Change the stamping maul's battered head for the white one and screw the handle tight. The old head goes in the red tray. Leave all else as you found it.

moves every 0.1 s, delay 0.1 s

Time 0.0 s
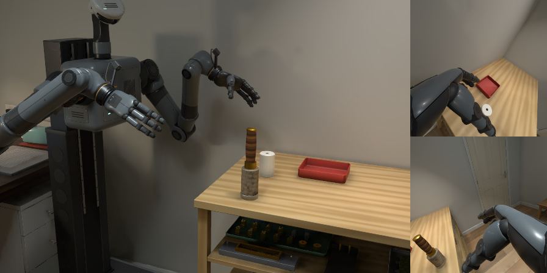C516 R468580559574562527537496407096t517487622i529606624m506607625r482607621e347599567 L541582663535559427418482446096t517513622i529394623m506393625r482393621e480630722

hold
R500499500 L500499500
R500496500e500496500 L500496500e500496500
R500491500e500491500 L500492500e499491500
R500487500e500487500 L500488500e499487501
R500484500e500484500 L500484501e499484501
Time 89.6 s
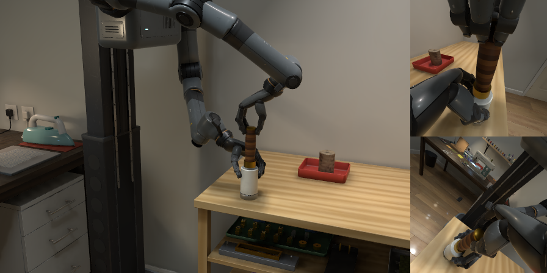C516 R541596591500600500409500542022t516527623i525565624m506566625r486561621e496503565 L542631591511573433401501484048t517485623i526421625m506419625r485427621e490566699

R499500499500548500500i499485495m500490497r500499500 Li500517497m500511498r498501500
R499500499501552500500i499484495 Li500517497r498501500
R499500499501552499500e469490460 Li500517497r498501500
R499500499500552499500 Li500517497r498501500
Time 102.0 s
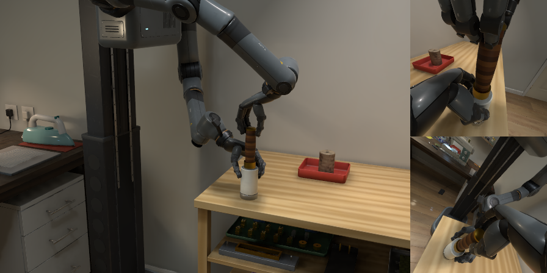C516 R541597591500600501418500557035t517521624i526572625m506572625r485573621e494499560 L542631591511574433401501484048t518484623i526421625m506419625r485427621e489566699

R501499502499468501500 Li501517497r497502500
R501500500499483500500 Li501517497r497502500
R500500500500494500500 Li501517497r497502500
Li501517497r497501500
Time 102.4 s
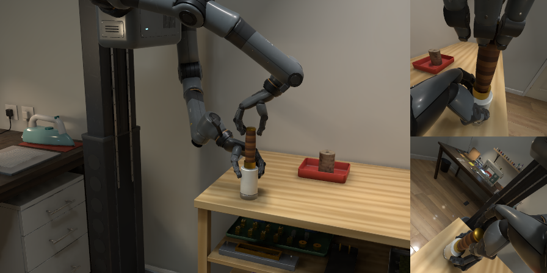C516 R541597592500600500402500520035t517521624i526572625m506572625r485573621e498502569 L542631591511574433401501484048t518484623i526421625m506419625r485427621e489566699

Li501517497r497501500
Li501517497r497501500
Li501517497r497501500
R501500500 Li501517497r497501500
Li501517497r497501500
Li501517497r497501500
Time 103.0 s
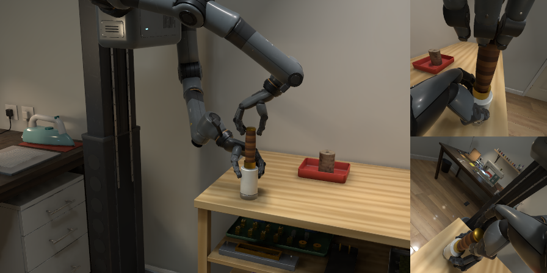C516 R541597592500600500402500520035t517521624i526572625m506572625r485573621e498502569 L542631591511574433401501484048t518484623i526421625m506419625r485427621e489566699

Li501517497r497501500
Li501517497r497501500
Lt502471493i501517497r497501500
R501501500500501500500t500505500i499495500m500495500r500495500 Li501517497r497501500
Li501517497r497501500
R500500500500502500500t500505500i499495500m500495500 Li501517497r497501500
R500500500500503500500t500505500i499494500m500495500r500496500 Li501517497r497501500
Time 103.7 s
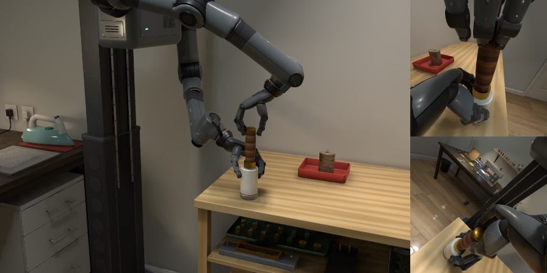C516 R541597592500600500402500521028t517524624i526569625m506569625r485569621e498503570 L542631591511574433401501484048t517484623i526421625m506419625r485427621e489566699

R500500500500504500500i500499500m500495500r500496500 Li501517497r497501499
R500500500500505500500t500500499i500498500m500499500r500495500 Li501517497r497501499
R500500500500512500500t501511497i499493498m500497498r501494500 Li501517497r497502500
R501500500500522500500t503521494i499487496m500495497 Li501517497r497501500
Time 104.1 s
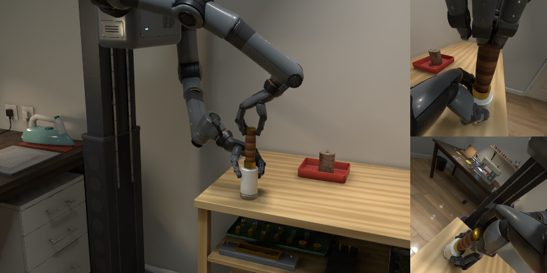C516 R541597592500600500404500527025t516526624i525568625m506566625r486565621e497503568 L542631591511574433401501484048t517484623i526421625m506419625r485427621e489566699

R501500500500533500500 Li501517497r497501500
R500500499500544499500t503520494i499487496m500494498 Li501517497r497501500
R499500499500551499500t503520494m500493498 Li501517497r497501500
R499500499501552500500t504521493i499485496 Lt503471493i501517497r497501500
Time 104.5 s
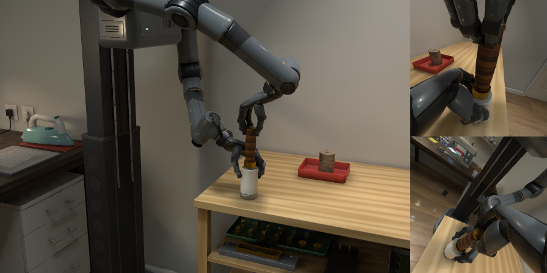C516 R541597592500600499428500569022t516528623i525566625m506566624r486560621e492503558 L542631591511574433401500484048t517484623i526421625m506419625r485427621e489566699

R500500500501552500500t504524492i499484495m500492497 Li501517497r497501500
R500500500500553499500t505527490i499483494m500491497 Li501517497r497501500
R500500500500552499500 Li501517497r497501500
R499500500501552499500 Li501517497r497501500
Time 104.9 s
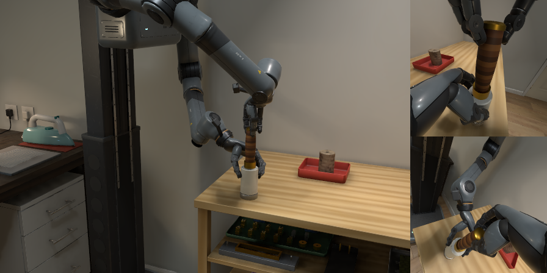C516 R541597591499600499500501600021t516528623i525566625m506566624r486560621e479499541 L542631591511574433401500484048t517484623i526421625m506419625r485426621e489566699

R499501500500553500500 Li501517497r497501500
R500501500500552500500 Li501517497r497501500
R500500501500552500500 Li501517497r497501500
R501500501500553500500e525463520 Li501517497r497501500
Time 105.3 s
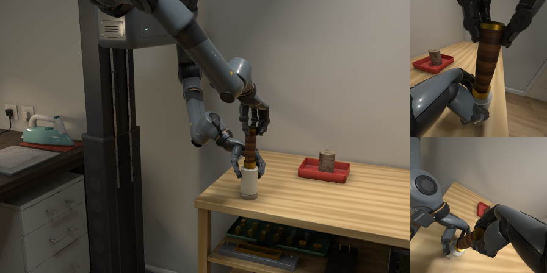C516 R541597591499600500571500570021t516529623i525566625m506566625r486560621e472491535 L542631591511574433401501484048t517484623i526421625m506419625r485426621e489566699

R502500500500553499500e522481519 Li501517497r497501500
R501500499499552499500e510508508 Li501517497r497501500
R499501499498551500500e503529501 Li501517497r497501500
R498501498498552501500 Li501517497r497501500
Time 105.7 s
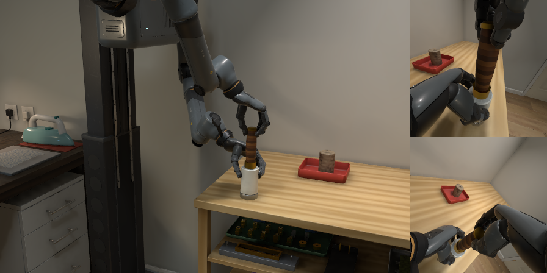C516 R541597592501600502600499497021t515529623i525566625m506566625r486560621e479484540 L542631591511574433401500484048t517484623i527420625m506419625r485426621e489565699

R500501499499552501500 Li501517497r497501500
R501501501499552501500e520525522 Li501517497r497502500
R502501502499552501500 Li501517497r497502500
R502501501499552500500e516529525 Li501517497r497502500
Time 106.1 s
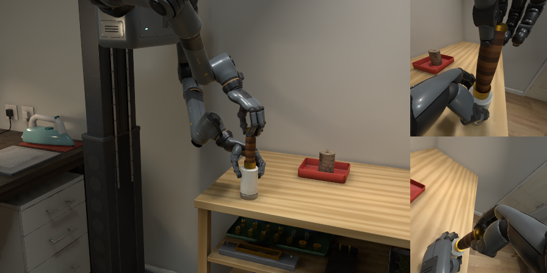C516 R541597591500600501568501426021t516529623i525566625m506566625r486560621e484496545 L542631591511574433401501484048t517484623i527421625m506419625r485426621e489566699

R501501500499553500500 Li501517497r497502500
R501500500499553500500t506526490e511526525 Li501517497r497502500
R501500500500546501500 Li501517497r497502500
R502500502500535500500e499530515 Li501517497r497502500
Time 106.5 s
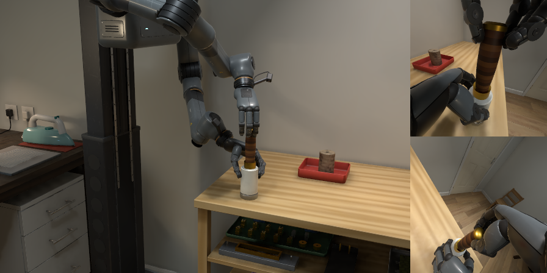C516 R541597591500600500494500400021t516529623i525566625m506566625r486560621e489508555 L542631591511574433401501484048t517484623i527421625m506419625r485426621e489565699

R502500501500522500500e490537509 Li501517497r497502500
R500500499500509500500 Li501517497r497502500
Li501517497r497502499
Li501517497r497502499
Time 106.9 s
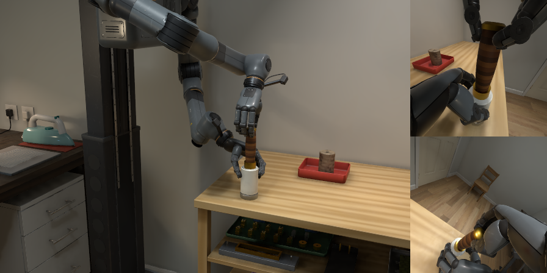C516 R541597591499600500459500409021t516529623i525566625m506566625r486560621e487520560 L542631591511574433401501484048t517484623i527421625m506419625r485426621e489566699

R501500500500500500500 Li501517497r497502500
Li501517497r497501500
R500500499 Li501517497r497501500
R500500499500497500500t503514496i499491497m500495498 Lt505459487i500524495m500516496r497503499
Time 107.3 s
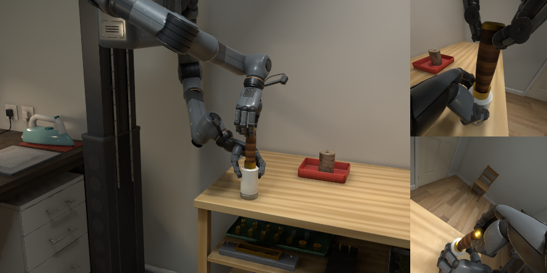C516 R541597591499600500459500409021t516529623i525566625m506566625r486560621e487520560 L542631591511574433401501484048t517484623i527421625m506419625r485426621e489566699

R500500499500491500500t500500501i500499500m500499500 Lt505455484i499527494m500517496r497504499
R500500499500480500500t500499500i500501500m500501500r500501500 Lt506453482i499529493m500519495r497504499
R500500499500467500500t499499500i500502500m500502500r500502500 Li499529493r497504500
R499501499500456500500t500499499i500502500m500503500r500503500 Li499528493r497504500
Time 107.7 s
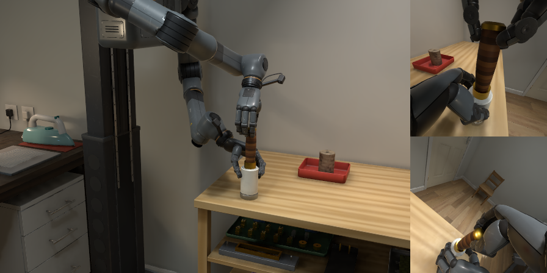C516 R541597591499600500473500404024t517526624i525567625m506566625r486560621e487518558 L542631591511574433401501484047t517484623i526421625m506419625r485426621e489566699

R498501500500449500500t499499499i500503500m500503500r500504500e490474474 Li499528493r497504500
R499500499500445500500t500496499i500505500m500505500r499510500 Lt505453482i499529493r497504499
R499500499500444500500t500495500i500504500r499510500e484469472 Li499529493r497504499
R499501500501444500500i500502500 Li499529493r497504499
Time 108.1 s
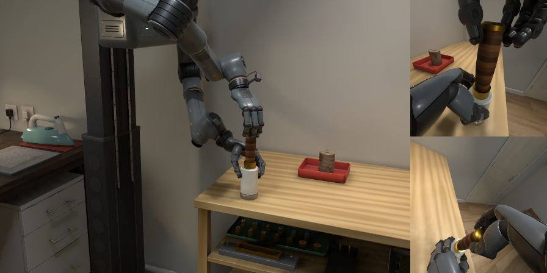C516 R541597591500600500546500411031t516523623i526570625m506570625r486565621e482508547 L542631591511574433401501484047t517483623i526421625m506419625r485426621e489565699

R499500501501444500500t500499501e478471475 Li499529493r497504499
R499500500501443500500e479471479 Li499529493r497504499
R500500500501443500500t500501500 Li499529493r497504500
R500499500501444500500e486481489 Li499529493r497504500
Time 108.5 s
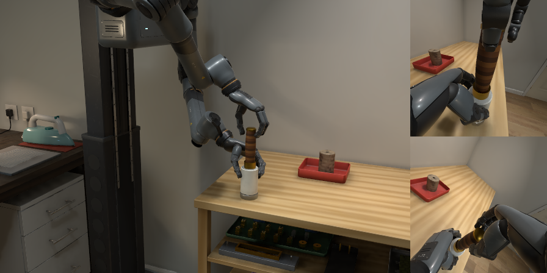C516 R541597591500600499597500476036t516520624i526573625m506572625r485573621e474495537 L542631591511574433401501484047t517483623i526421625m506419625r485426620e489566699

R500499499501444500500 Li499529493r497504500
R501500499501444501500 Li499529493r497504499
R501500500501444501500 Li499529493r497504499
R502499500501444501500 Li499529493r497504499
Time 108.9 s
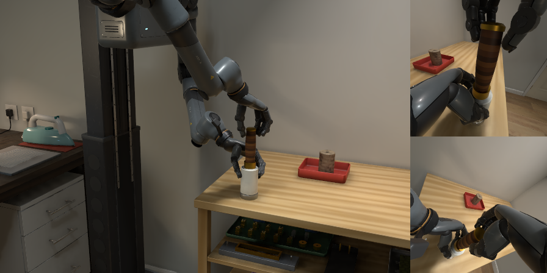C516 R541597591500600499582500558036t517521623i526573625m506572625r485573621e472489535 L542631591511574433401501484047t517483623i526421625m506419625r485426621e489566699

R501500499501444501500 Li499529493r497504500
R502499500501444501500 Li499529493r497504500
R502499501500444501500 Li499529493r497504500
R502499501500444501500 Li499529493r497504499
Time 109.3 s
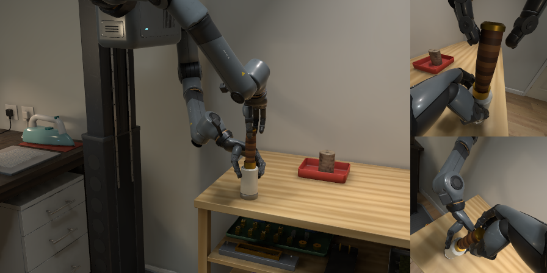C516 R541597591500600500510500600036t517521623i526573625m506572625r485573621e482490543 L542631591511574433401501484047t517483623i526421625m506419625r485426621e489566699

R502500502500444501500e527523538 Li499529493r497504499
R502500502500444501500 Li499529493r497504499
R501500502500444501500e520519541 Li499529493r497504500
R501499502499450501500e514516534 Li499528493r497504500
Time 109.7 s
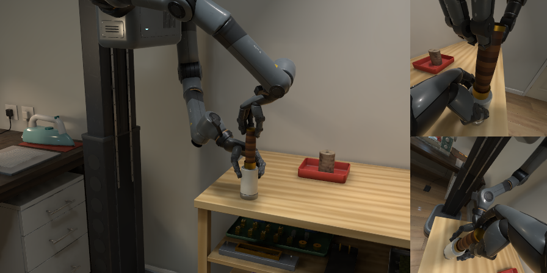C516 R541597591500600501431500573036t517521623i526573625m506572625r485573621e493499559 L542631591511574433401501484047t517483623i526421625m506419625r485426621e489566699

R501500502499462501500e508513524 Li499528493r497504500
R501500501500476500500 Li499529493r497504499
R500500501500490500500 Li499529493r497504499
Li499529493r497504499
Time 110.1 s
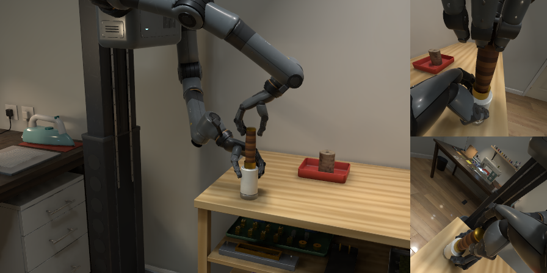C516 R541597592500600501403500522036t517521623i526573625m506572625r485573621e498503569 L542631591511574433401501484047t517483623i526421625m506419625r485426621e489566699

Li499528493r497504500
Li499529493r497504500
Rt500505500i499495500m500495500r500495500 Li499529493r497504500
R500500501500501500500 Li499529493r497504499
R500500501500502500500i499495500m500495500 Li499529493r497504499
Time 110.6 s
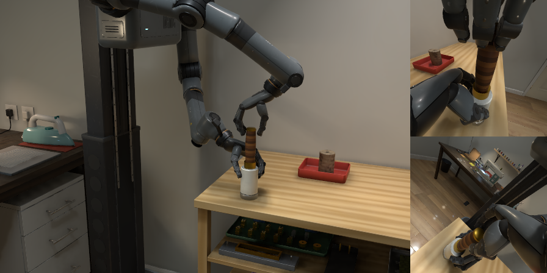C516 R541597592500600500402500521034t517521623i526572625m506572625r485572621e498503569 L542631591511574433401501484047t517483623i526421625m506419625r485426621e489566699

R500500500500502500500t500504500i499494500m500494500r500495500 Li499529493r497504499
R500500500500503500500t500499500i499494500m500495500 Li499528493r497504500
R500500500500506500500i500499500m500494500r500496500 Li499528493r497504500
R501500500500511500500t501508498i499494498m500498499r501494500 Li499529493r497504500
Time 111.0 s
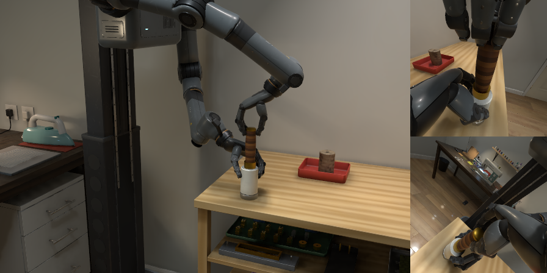C516 R541597592500600500403500524025t516524624i525566625m506565625r486566621e498503569 L542631591511574433401501484047t517483623i526421625m506419625r485426621e489566699

R501501500500517500500t503527492i499485495m500494497r501494500 Li499529493r497504499
R501501500500525500500t505541483i498477491m500489495 Li499529493r497504499
R501500499500533499500t504533488i498480493m500490496 Li499529493r497504499
R500500499500537499500t505531488r500499500 Li499528493r497504500
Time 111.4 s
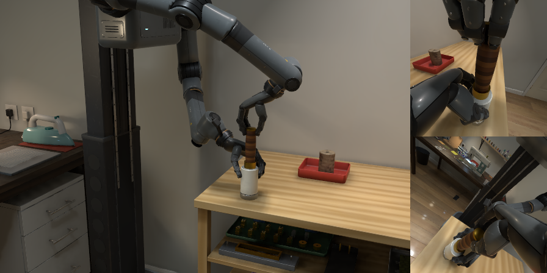C516 R541597592499600500412500548021t515527623i525565625m506564625r486559621e495504564 L542631591511574433401500484047t517483623i526421625m506419625r485426621e489566699

R500500500501538500500t507533487i498478492m500488495r500499500 L500501499500499500500i499529493r497504500
R500501500501539500500t507535485i498477491 Lt506453482i499528493r497504500
R500501500500539500500 Li499529493r497504499
R500500500500536500500t508537483i498476490m500487494 Li499529493r497504499
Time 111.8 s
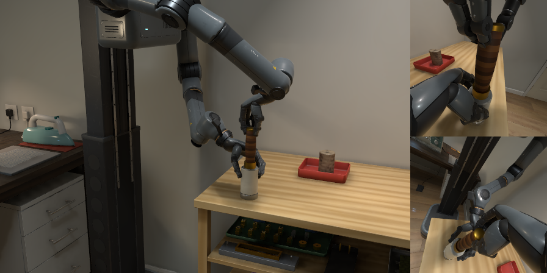C516 R541597592499600500454500589021t515528623i525565625m506564625r486558621e487503551 L542631591512574434401500483047t517483623i526421625m506419625r485426621e489566699

R499500500500532499500t508539482i498475490m500486494 Li499529493r497504499
R499501500500529499500 Li499528493r497504500
R500500500501526500500t509542479i498472488m500485493 Li499528493r497504500
R500500500501524500500 Li499528493r497504500
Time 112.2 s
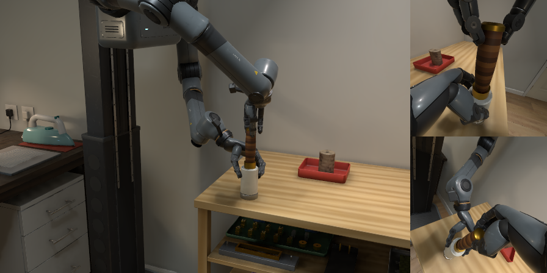C516 R541597592500600500503500600020t515528623i525565625m506564625r486558621e478500540 L542631591511574433401500484047t517483623i526421625m506419625r485426621e489566699

R500501500500524500500 Li499528493r497504499
R499501500500524500500 Li499528493r497504499
R499501500500524500500t509538482i498475490m500486494 Li499528493r497504499
R500501500500524500500t510542479i498472488m500484493 Li499528493r497504500
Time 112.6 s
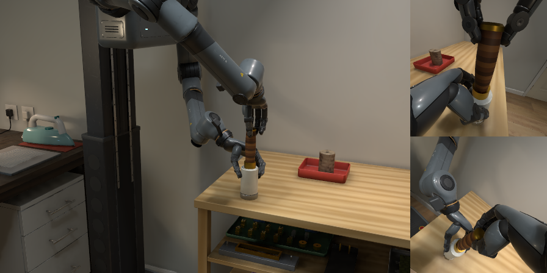C516 R541597591500600500539500592020t515528623i525565625m506564625r486558621e472497536 L542631591511574433401501484047t517483623i526421625m506419625r485426621e489566699

R500501500499524500500 Li499528493r497504500
R499501500499524500500 Li499528493r497504500
R500501500500525500500 Li499528493r497504499
R500501500500525500500 Li499528493r497504499
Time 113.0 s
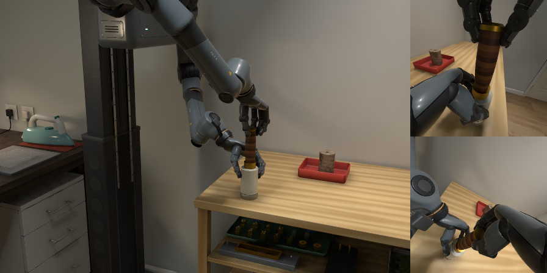C516 R541597591500600500570500571020t514528623i525565625m506565625r486558621e471492534 L542631591511574433401501484047t517483623i526421625m506419625r485426621e489566699

R500501500500524500500 L500501500500499500500i499528493r497504499
R500501499499524501500 Li499528493r497504500
R500501499499525501500 Li499528493r497504500
R500501499499522500500t515542479m500483492 Li499528493r497504499
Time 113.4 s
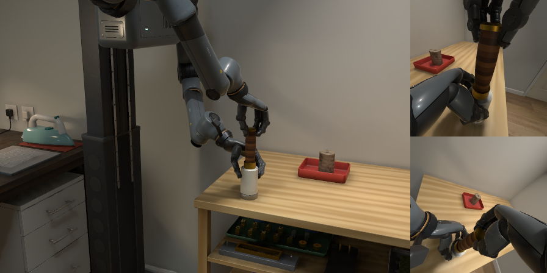C516 R541597592500600501591500541020t511529622i525564625m506565625r486558621e476484538 L542631591512574434401501483047t517483623i526421625m506419625r485426621e489566699

R500501498499515500500 Lt507453482i499528493r497504499
R500500499500493500500t518542479i498474489m500482492 L500500500500500500500i499528493r497505499
Li499528493r497504499
Li499528493r497504500
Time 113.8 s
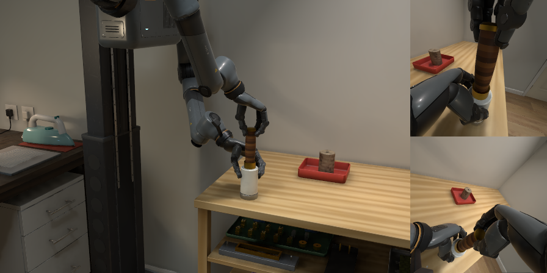C516 R541597592500600501596500528020t511528623i525564625m506565625r486558621e478482540 L542631591511574433401500484047t516483623i526421625m506419625r485426621e489566699

Lt508453482i499528493r497504500
Li499528493r497504500
R500500501500504501500t515543478i498473488 Li499528493r497504499
R500500500499512501500 Li499528493r497504499
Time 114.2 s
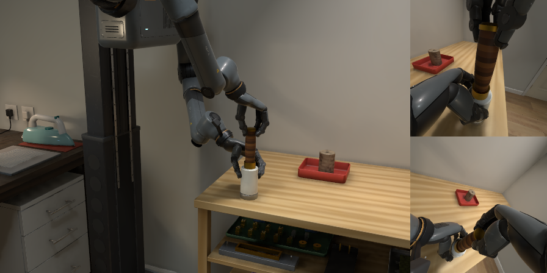C516 R541597592500600501595500532020t513528623i525564625m506565625r486558621e477482539 L542631591511574433401500484046t516483623i526421625m506419625r485426621e489566699

R500500501499517500500e509494508 Li499528493r497504499
R500500501499519500500e504501503 Li499528493r497504499
R500500500499515500500 Li499527493r497504499
Lt509454482i499527493r497504500
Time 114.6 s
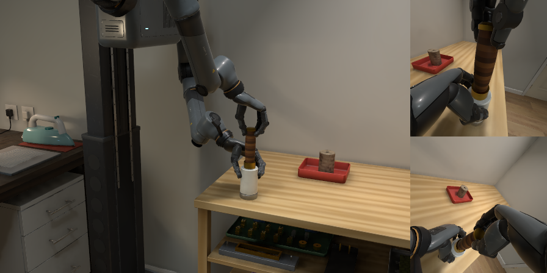C516 R541597592500600501599500512020t514528623i525564625m506565625r486558621e480481542 L542631591511574433401500485046t516483623i526422625m506419625r485425621e489565699

Li499527493r497504500
Li499527493r497504500
Li499527493r497505499
Rt509524492i499486495m500491497 Lt505475495i500514498m500510498r499502500
Rt499500500i500499500m500499500e499502499 Lt499500500i500501500m500501500r500500501
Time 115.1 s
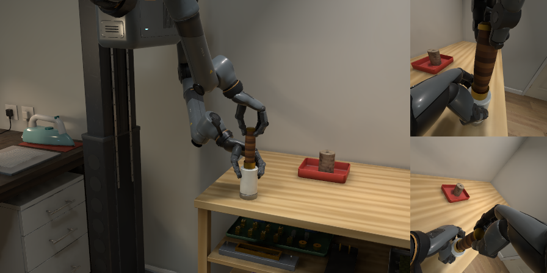C516 R541597592500600500600500507020t514528623i525564625m506565625r486558621e480481542 L541631591510574433401501485046t516483623i526422625m506419625r485425621e489566699

R500499500t500499500i500501500m500501500r500501500e497504497 L500499501t500501500i500499500m500499500r500499500
Rt501499500i500502500m500502500r500502500e497504497 Lt500501500i500498500m500498500r500498500
Rt501499500i500502500m500502500r500503500e497504497 L500499501t500501500i500498500m500498500r500497499
Rt501499500i500502500m500503500r500504500e496505496 L500498501t500501500i500498500m500497500r500496500
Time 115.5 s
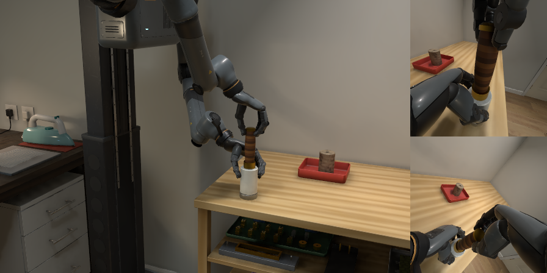C516 R541597592500600500600500506025t513525623i525567625m506566625r486559621e479483541 L542631591511574433401500484051t515486623i527420625m506417625r485424621e489566699

R500497500t502493500i501507500m500507500r499511500 L499497503t501509500i501492500m500492500r499491500
R500494501t503489500i501513499m500512499r499516500e495501496 L499494505t502515499i501488499m500488499r499487500
R500487501t503486500i501514499m500515499r498520500 L498487511t501515500i501487500m500488500r499486500
R499477500t502491500m500510499r499514500 L496478520t501508500i501493500m500493500
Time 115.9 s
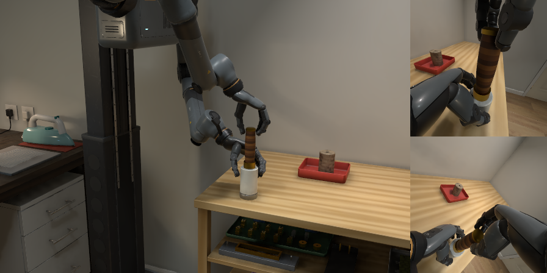C516 R541595592500600500600500506038t515519623i526574625m506574625r485569621e477484539 L541629592511574433401500484066t516494624i527412625m506410625r484415621e488566701

R499469501e490479495 L495472525t500502500i500498500m500499500
R499467502i500501500e489480496 L495470527t500499500m500503499
R500472501e492479499 L496474523t500499500i500501500
R500479500 L497481517t500499500m500502500
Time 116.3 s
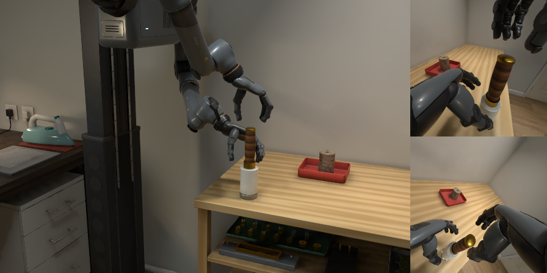C516 R541583592500600500600500506056t517510623i527583624m506583624r484583621e473476537 L540618602511574433401500484080t517501623i528406625m506404625r483406621e484563713

R501486500 L499488510
hold
hold
hold
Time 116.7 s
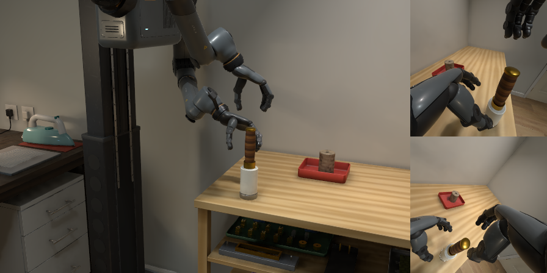C516 R541577592499600500600501506057t517510623i527583624m506583624r484583621e472470537 L539612607511574433401500484078t517501623i528406625m506406625r483406621e482561719

L500500500
hold
hold
L501501501
hold
